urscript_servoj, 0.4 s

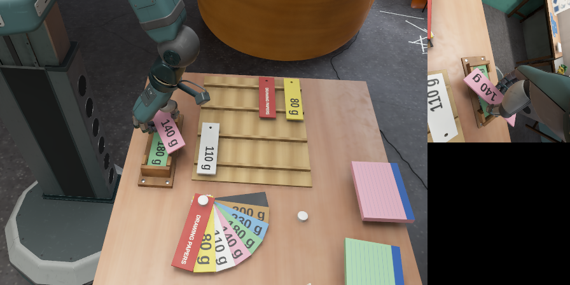R joints -77 59 97 46 133, 139 422 924, -41 17 -89, 41 -84 -35, 39, tips 15 20 125, 21 73 125, 4 74 125. Torso joints 840. Base. Camera 754 577 1583, -65 -4 -76, -7 100 1
servoj([-1.3511, 1.0341, 1.6971, 0.8031, 2.3201])
rq_move(152)
set_thumb([0.015, 0.020, 0.125])
set_index([0.021, 0.073, 0.125])
set_middle([0.004, 0.074, 0.125])
set_torso([0.840])
set_base([0.000, 0.000, 0.0000])

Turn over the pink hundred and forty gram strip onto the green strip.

servoj([-1.3787, 1.1306, 1.6037, 1.0208, 2.8427])
rq_move(192)
set_thumb([0.016, 0.037, 0.121])
set_index([0.020, 0.062, 0.123])
set_middle([0.004, 0.067, 0.124])
set_base([0.000, 0.000, 0.0003])
